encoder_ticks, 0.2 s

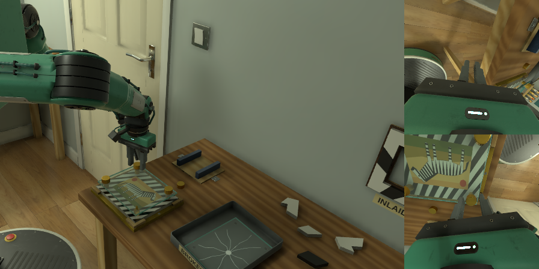R joints 97 4 -122 94 95 -57 19, 510 54 860, 0 1 -100, -92 39 1, 36. L joints 0 35 -21 119 -143 72 -98, 483 216 779, 38 -33 -86, 65 -56 51, 13. Torso joints 668. Base. Camera 713 -883 1529, 0 87 -49, 99 6 10
3148,2099,660,3122,3132,1395,2267,36,2047,2446,1812,3401,425,2868,929,13,668,0,0,2048

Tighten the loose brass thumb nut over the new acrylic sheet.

3146,2101,665,3125,3123,1389,1938,36,2047,2446,1812,3402,426,2869,930,13,667,0,0,2048
